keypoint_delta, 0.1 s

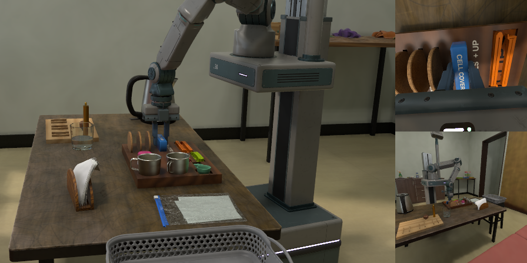R -104 459 1598, 0 100 -1, 96 0 27, 23. Base. Camera 512, 1 26 97, 100 -4 0

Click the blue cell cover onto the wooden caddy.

R500513500507500502493500498 B500500500
